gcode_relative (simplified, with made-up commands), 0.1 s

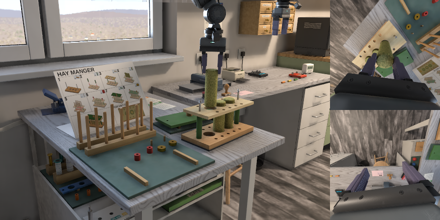R 254 -299 1152, 0 0 -100, 0 100 0, 94. L 208 348 1041, 0 0 -100, 85 53 0, 47. Base. Camera -493 1309 1253, 67 -68 -30, -71 -71 0

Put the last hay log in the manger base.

T2 G91 G1 X-0.1 Y0.0 Z-3.1 A0.0 B0.0 C0.0 S35.6
